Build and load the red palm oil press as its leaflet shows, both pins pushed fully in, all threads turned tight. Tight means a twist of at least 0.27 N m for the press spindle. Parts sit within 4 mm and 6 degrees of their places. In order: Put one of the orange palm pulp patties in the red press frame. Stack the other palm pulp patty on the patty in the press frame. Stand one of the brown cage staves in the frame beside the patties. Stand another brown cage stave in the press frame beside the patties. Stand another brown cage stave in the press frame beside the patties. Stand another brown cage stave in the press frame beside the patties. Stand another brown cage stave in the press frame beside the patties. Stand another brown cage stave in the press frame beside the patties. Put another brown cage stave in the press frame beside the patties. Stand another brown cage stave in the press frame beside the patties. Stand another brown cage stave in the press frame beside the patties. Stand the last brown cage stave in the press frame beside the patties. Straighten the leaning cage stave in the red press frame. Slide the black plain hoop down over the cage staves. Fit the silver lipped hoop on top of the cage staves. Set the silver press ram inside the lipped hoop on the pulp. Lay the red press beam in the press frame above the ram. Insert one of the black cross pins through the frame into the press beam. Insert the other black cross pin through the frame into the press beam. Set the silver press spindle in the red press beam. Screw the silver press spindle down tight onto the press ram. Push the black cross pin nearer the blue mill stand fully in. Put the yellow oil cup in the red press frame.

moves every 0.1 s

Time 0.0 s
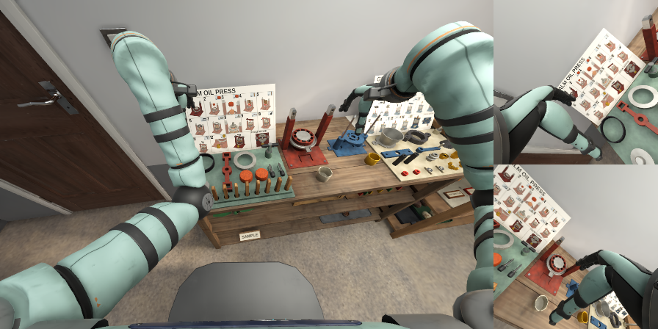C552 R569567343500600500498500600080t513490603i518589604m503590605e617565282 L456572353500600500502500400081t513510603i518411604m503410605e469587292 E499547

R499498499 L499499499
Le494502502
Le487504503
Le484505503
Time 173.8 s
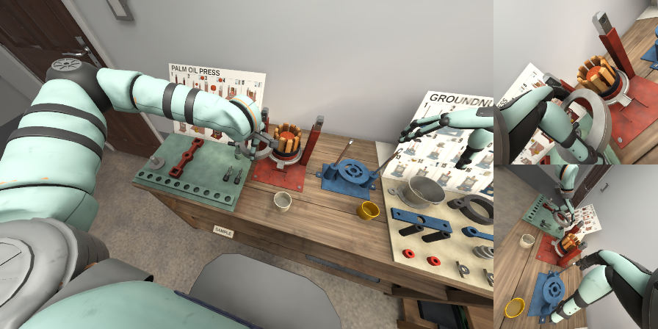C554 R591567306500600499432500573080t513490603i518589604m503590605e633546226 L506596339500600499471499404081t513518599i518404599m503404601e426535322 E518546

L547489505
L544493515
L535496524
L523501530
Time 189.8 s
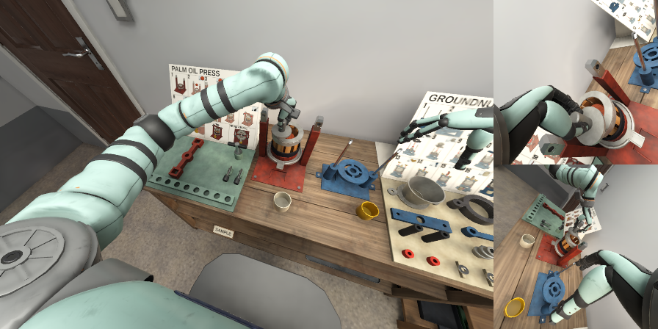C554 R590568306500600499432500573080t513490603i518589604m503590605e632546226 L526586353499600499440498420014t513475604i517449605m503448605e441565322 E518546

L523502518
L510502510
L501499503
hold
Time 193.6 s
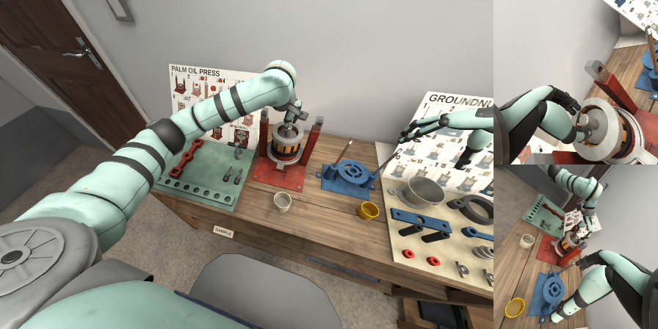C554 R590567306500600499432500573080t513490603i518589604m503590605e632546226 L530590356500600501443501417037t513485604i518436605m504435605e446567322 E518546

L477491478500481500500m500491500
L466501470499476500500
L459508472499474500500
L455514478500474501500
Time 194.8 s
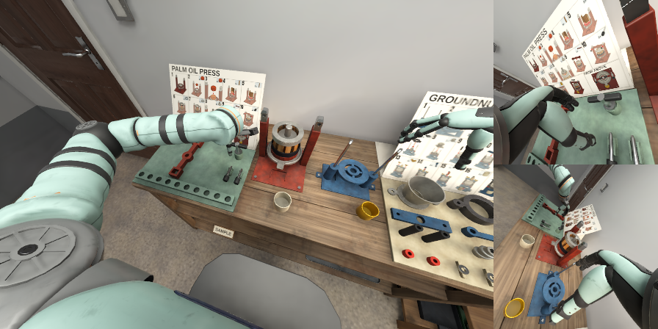C554 R591567306500600499432500573080t513490603i518589604m503590605e633546226 L474607348501600500545500411056t513495604i518426605m504427605e410564314 E518546

L451520512500477501500
L451518512500477500500
L452519512500477500500
L452519512500478501500
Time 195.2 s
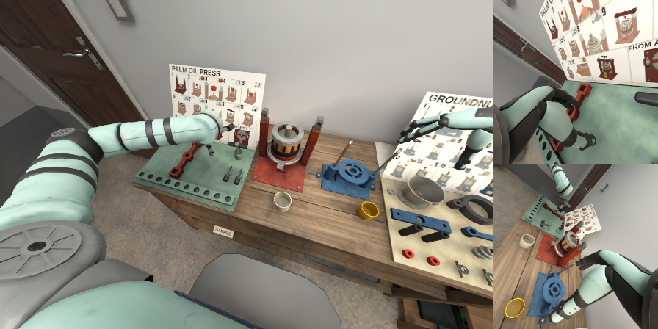C554 R591567306500600499432500573080t513490603i518589604m503590605e633546226 L452617354501600500574500433056t513495604i518426605m504427605e401563308 E518546

L452519512500478501500
L454519512500478500500
L462516509501482500500
L471511506501487501500
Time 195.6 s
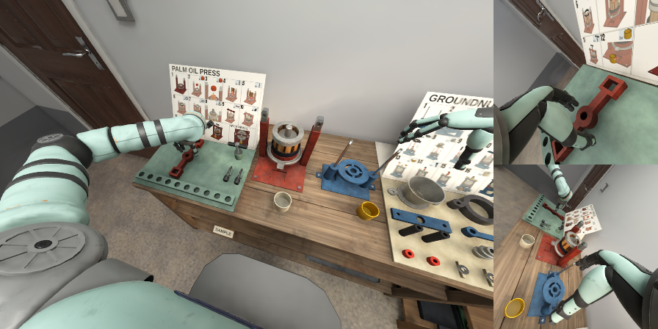C554 R591567306500600499432500573080t513490603i518589604m503590605e633546226 L433626359500600500591500459056t513495604i518426605m504427605e397564304 E518546

L485505503500493501500
L496501500
hold
L500498499
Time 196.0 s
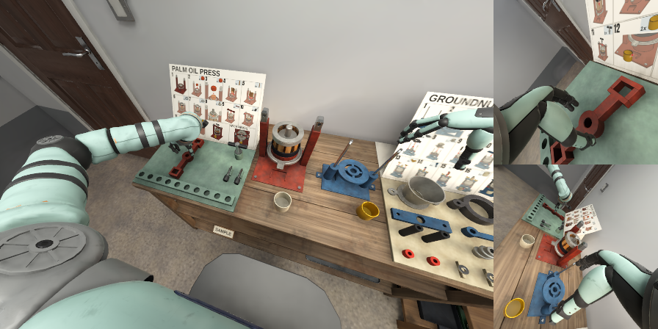C554 R591567306500600499432500573080t513490603i518589604m503590605e633546226 L429627360500600500594500465056t513495604i518426605m504427605e396564304 E518546

hold
hold
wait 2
L501499499
L502499499
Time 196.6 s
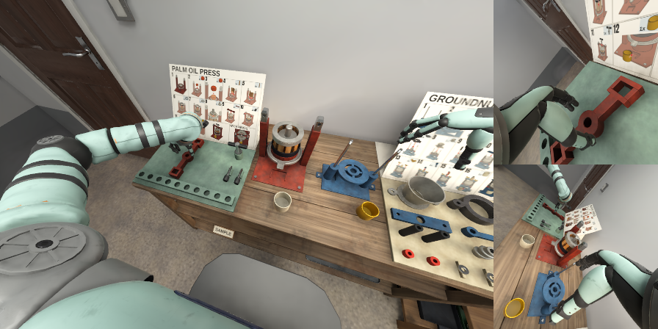C554 R591567306500600499432500573080t513490603i518589604m503590605e633546226 L429627360500600500594500465056t513495604i518426605m504427605e396564304 E518546

L501498499
hold
hold
hold
L500505499t500496500i500501500m500501500
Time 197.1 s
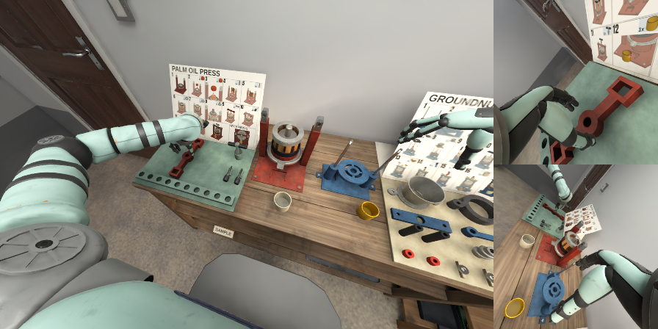C554 R591567306500600499432500573080t513490603i518589604m503590605e633546226 L429628360500600500594500465056t513495604i518426605m504427605e397564304 E518546

L500511499t500492500i500504500m500502500
L500513499501501499500t500497500i500501500m500501500
L501511499t500492500i500505500m500503500
L501506498t500496500m500505500
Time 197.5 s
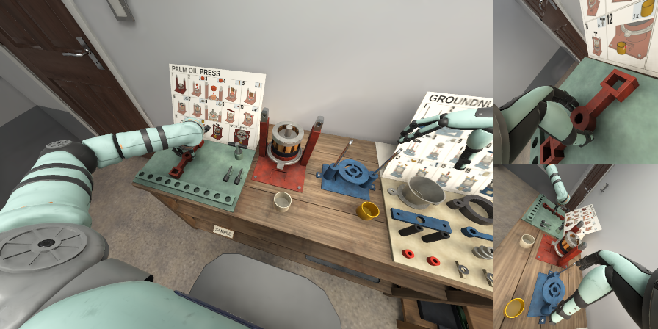C554 R591567306500600499432500573080t513490603i518589604m503590605e633546226 L430633360500600500593500464046t513488604i518430605m504429605e397568304 E518546

Lt500496500i500505500
Lt500501500i500505500m500505500
Li500505500m500505500
Li500501500m500505500
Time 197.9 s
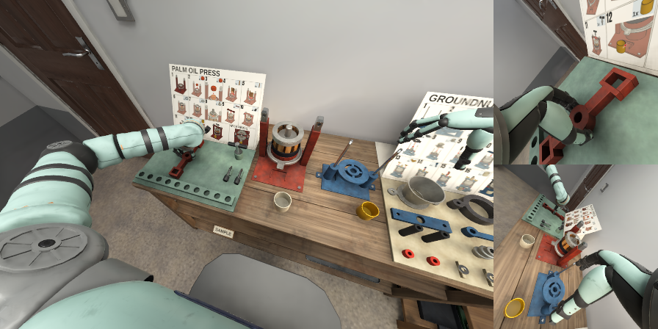C554 R591567306500600499432500573080t513490603i518589604m503590605e633546226 L429634360500600500593500464041t513488604i518434605m504435605e397568304 E518546

Li500499500m500505500
Lt500492499i500506499m500502499
Lt501479496i500514497m500506498
Lt503468491i499522495m500510497
Lt502475494i499517497m500508498
Lt502477495m500509498
L500496499t502476494i499518496m500510498
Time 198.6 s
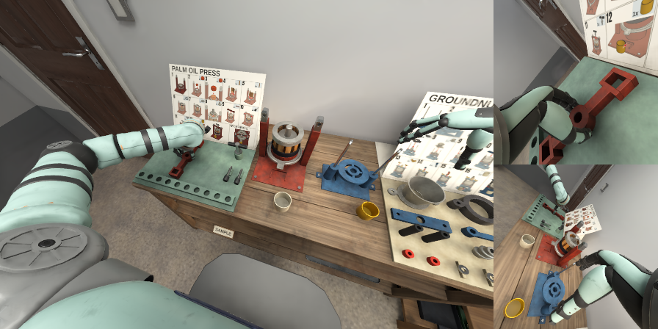C554 R591567306500600499432500573080t513490603i518589604m503590605e633546226 L429634360500600500593500464037t512485604i518436605m503436605e397568304 E518546

L500486499t503472492i499520495m501511497
L500475500t504469490i499522494m501512497
L500467499t503467489i500522493m501511496
L501461498500501500500
